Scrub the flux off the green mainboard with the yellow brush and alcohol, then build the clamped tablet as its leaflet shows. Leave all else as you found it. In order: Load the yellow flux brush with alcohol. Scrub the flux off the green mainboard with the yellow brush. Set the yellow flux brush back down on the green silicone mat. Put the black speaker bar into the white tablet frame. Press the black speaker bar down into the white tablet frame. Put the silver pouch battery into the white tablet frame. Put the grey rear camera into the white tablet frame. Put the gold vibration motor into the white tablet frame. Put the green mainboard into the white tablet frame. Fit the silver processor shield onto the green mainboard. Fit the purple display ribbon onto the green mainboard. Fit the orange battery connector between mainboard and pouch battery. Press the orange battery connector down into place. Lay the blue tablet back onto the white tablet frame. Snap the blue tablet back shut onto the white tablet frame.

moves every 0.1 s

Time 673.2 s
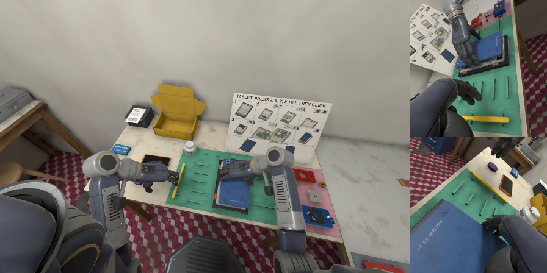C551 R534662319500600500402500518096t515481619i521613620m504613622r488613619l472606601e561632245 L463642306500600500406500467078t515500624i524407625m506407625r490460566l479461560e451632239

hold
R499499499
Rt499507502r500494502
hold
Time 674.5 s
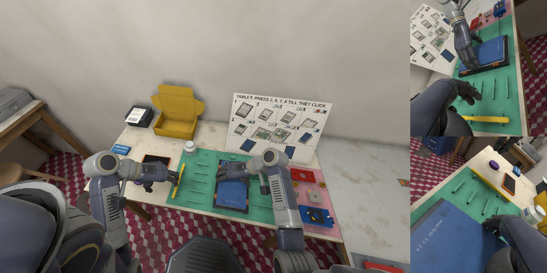C551 R533666319500600498402500518096t515480619i521613620m504613622r488612619l472606601e561632246 L463642306500600500406501467078t515500624i524407625m506407625r490460566l479461560e451632239

Rt500501500i500500501m500500501r500500501
Rt500499499i500501499m500502499r500502499l500501499
Rt499497499i500502498m500503498r500503498l500503498
Rt500496498i500503497m500504497r500503497l500505497
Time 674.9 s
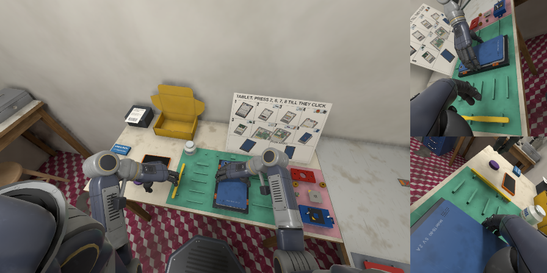C551 R533666319500600498402500518096t515477618i521615618m504616621r488615618l472608600e561632246 L463642306500600500406501467078t515500624i524407625m506407625r490460566l479461560e451632239

Rt500494497i500506496m500505496r500507495l500509493
Rt499496497i500504497
Rt497499499
Rt500500499m500501499r500501499l500504496
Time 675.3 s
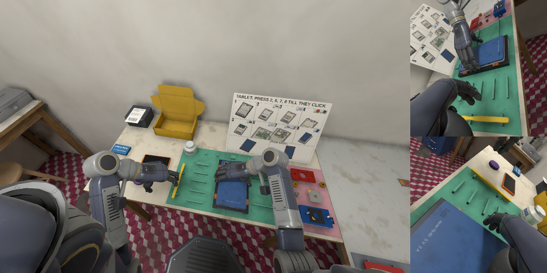C551 R533666319500600498402500518096t514473615i522620615m504620617r487621613l472614595e561632246 L463642306500600500406501467078t515500624i524407625m506407625r490460566l479461560e451632239

hold
hold
Rl499503497
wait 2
R500496499
R500491499
R500488499
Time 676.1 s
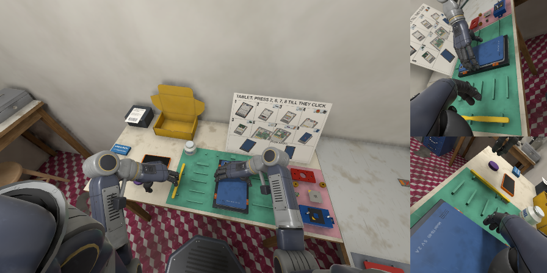C551 R533665319500600498402500518096t515473615i522620615m504620617r487621613l472614595e561632246 L463642306500600500406501467078t515500624i524407625m506407625r490460566l479461560e451632239

R500487499
R500490499
hold
hold
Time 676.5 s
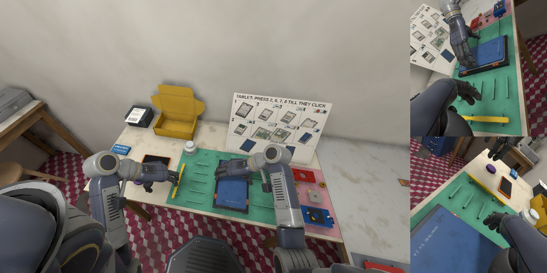C551 R533660319500600498402500518096t515473615i522620615m504620617r487621613l472614595e561631247 L463642306500600500406501467078t515500624i524407625m506407625r490460566l479461560e451632239

hold
Rt500506504i500493505m500492506r500491506l500492506
Rt500512507i500489507m500488507r500487508l500489508
Ri500489507m500488507r500487507l500490507
Rt500508504i500489506m500489504
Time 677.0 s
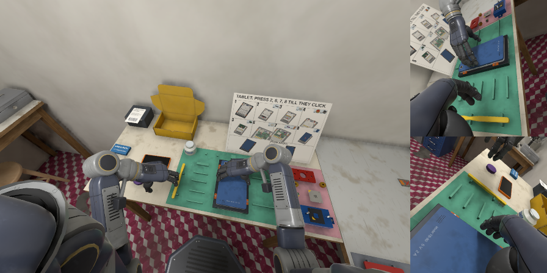C551 R533660319500600498402500518096t515484621i521609622m504608624r488608621l473602603e561631247 L463642306500600500406501467078t515500624i524407625m506407625r490460566l479461560e451632239

Rt500505503i500496503m500496502r500495501
Rt500504502i500495502m500496501r500496501
Rt500505502
Ri500498501m500497500
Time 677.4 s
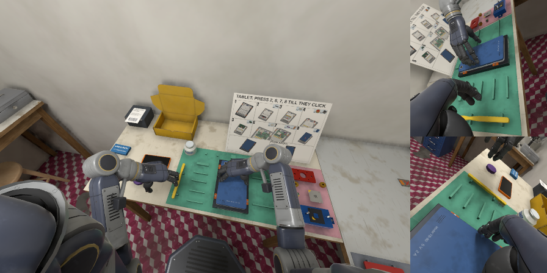C551 R533660319500600498402500518096t515489624i521601626m504603626r488604622l472602603e561631247 L463642306500600500406501467078t515500624i524407625m506407625r490460566l479461560e451632239

R500501499t500508502i500498501m500497500
R500504499t500503501i500501500m499500500
R501506499t500499500m500501500
R501506499i500502499
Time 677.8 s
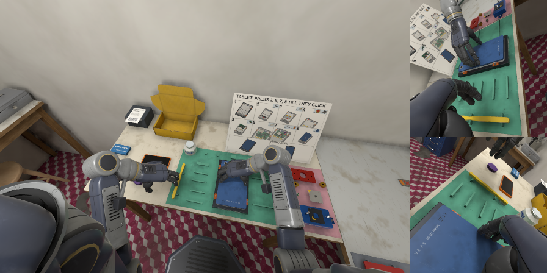C551 R533662319500600498402500517094t515493625i521601626m504602626r488604622l472602603e561632247 L463642306500600500406501467078t515500624i524407625m506407625r490460566l479461560e451632239

R500505499
R500505499
R500505499
hold
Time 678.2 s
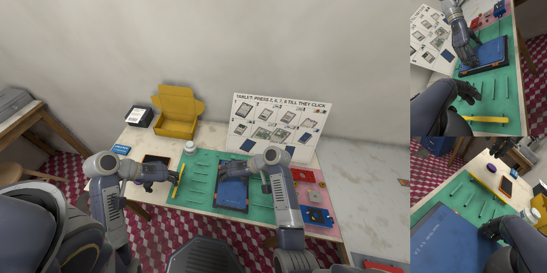C550 R533663320499600499402499518096t515491624i521602625m504602625r488604622l472602603e561632247 L463642306500600500406501467078t515500624i524407625m506407625r490460566l479461560e451632239

hold
hold
Rm499502501
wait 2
R500493499t500496499i500504499m499507501r500504500l500503498
R500481498t500495498m499508501
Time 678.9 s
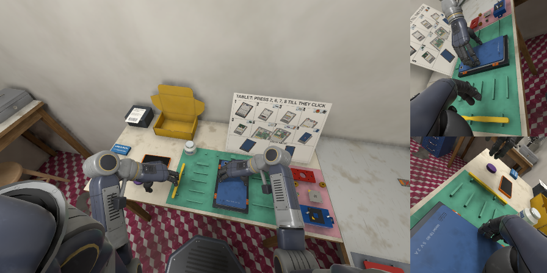C550 R533662319499600498402499518096t515490624i521603625m504605626r488605622l472603603e561632247 L463642306500600500406500467078t515500624i524407625m506407625r490460566l479461560e451632239

R501471498t500496499m500504500
R503470495t500499500m500499499l499502499
R506477493500503500500
R508485491500506500500t500501500
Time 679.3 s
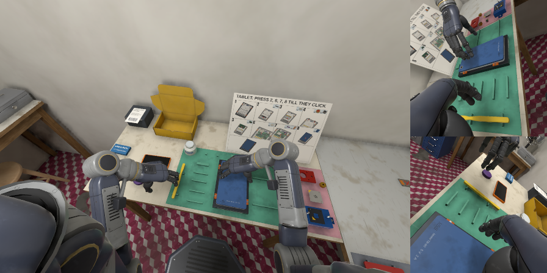C551 R534651318500600498402500518096t515487623i521606624m503608625r488608622l472604603e562631249 L463642306500600500406501467078t515500624i524407625m506407625r490460566l479461560e451632238

R513490486500510500500
R519491480500515500500
R523492475500517500500
R525492472500518499500
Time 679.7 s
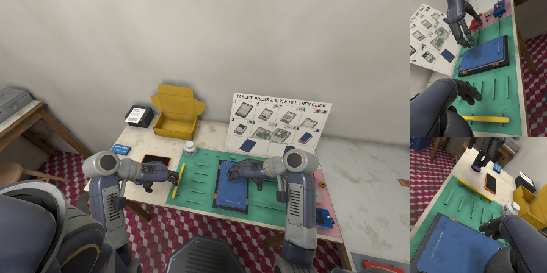C551 R542646310499600499408500539096t515488623i521606624m503607625r488608622l472605602e559633239 L463642306500600500406501467078t515500624i524407625m506407625r490460566l479461560e451632238

R526493471500519499500
R527493472500519500500
R527493472500518500500
R526493472500518499500
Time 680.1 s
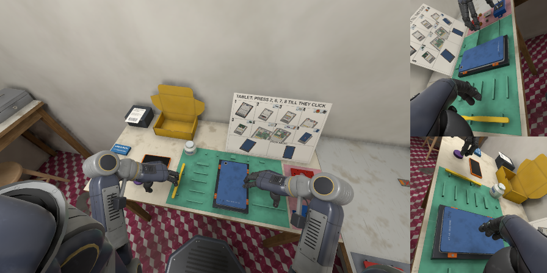C550 R554643298499600499423499564096t515488623i521606624m503607625r488608622l472605602e553632225 L463642306500600500406501467078t515500624i524407625m506407625r490460566l479461560e451632239

R524494474500517499500
R522494476500516499500
R517495481500512499500
R511497488500508500500
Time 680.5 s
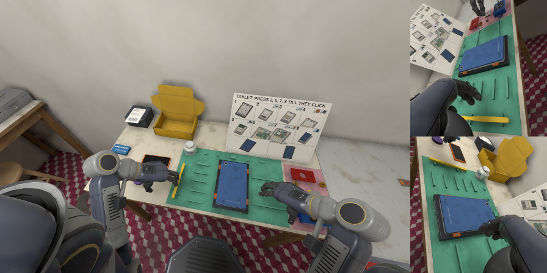C550 R564640288500600500440500580096t515488623i521606624m503607625r488608622l472605602e545630217 L463642306500600500406501467078t515500624i524407625m506407625r490460566l479461560e451632239

R506499494
hold
hold
hold
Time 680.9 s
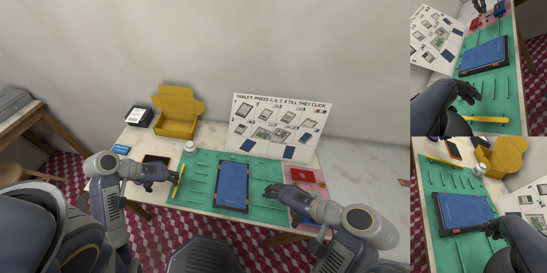C550 R565640286500600500443500582096t515488623i521606624m503607625r488608622l472605602e544630217 L463642306500600500406500467078t515500624i524407625m506407625r490460566l479461560e451632239

hold
hold
hold
hold
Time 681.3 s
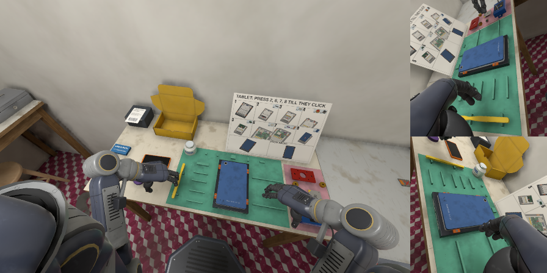C550 R565640286500600500443500582096t515488623i521606624m503607625r488608622l472605602e545630217 L463642306500600500406500467078t515500624i524407625m506407625r490460566l479461560e451632239

hold
hold
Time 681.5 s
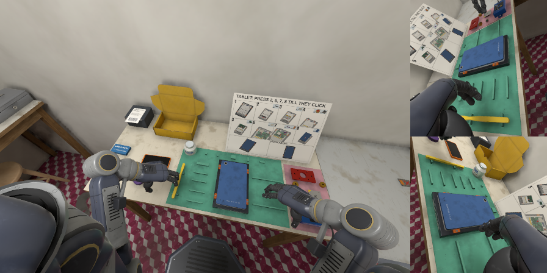C550 R565640286500600500443500582096t515488623i521606624m503607625r488608622l472605602e544630217 L463642306500600500406500467078t515500624i524407625m506407625r490460566l479461560e451632239

hold
hold
hold
hold
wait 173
done
